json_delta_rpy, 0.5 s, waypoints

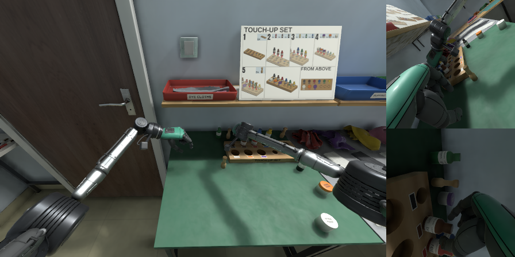R 713 -289 824, 25 -66 -71, 93 36 -2, 19, tips 15 23 124, 15 71 125, 6 43 73, -10 41 65, -22 40 59. L 582 35 868, 5 -43 -90, -11 89 -43, 21, tips 15 -22 124, 15 -71 125, 6 -44 75, -10 -40 66, -22 -39 59. Base. Head 0 28. Camera 154 0 1296, 81 0 -59, 0 -100 0

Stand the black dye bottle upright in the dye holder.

{"right": {"position": {"x": -0.7, "y": 4.4, "z": 11.6}, "grip": 0.21, "thumb": {"thumb_x": 0.7, "thumb_y": 0.4, "thumb_z": 0.0}, "index": {"index_x": 0.0, "index_y": -0.2, "index_z": 0.0}, "middle": {"middle_x": 0.0, "middle_y": 0.8, "middle_z": 0.7}, "ring": {"ring_x": 0.0, "ring_y": -1.0, "ring_z": 1.2}, "little": {"little_x": 0.3, "little_y": 0.1, "little_z": 0.2}}, "left": {"position": {"x": -0.1, "y": -0.1, "z": 0.1}, "rotation": {"roll": -0.1, "pitch": 0.1, "yaw": 0.0}, "grip": 0.22, "thumb": {"thumb_x": 0.1, "thumb_y": -0.6, "thumb_z": 0.0}, "index": {"index_x": -0.1, "index_y": 0.2, "index_z": 0.0}, "middle": {"middle_x": 0.0, "middle_y": 0.1, "middle_z": 0.0}, "ring": {"ring_x": -0.1, "ring_y": 0.0, "ring_z": 0.1}, "little": {"little_x": 0.2, "little_y": -0.5, "little_z": -0.2}}}
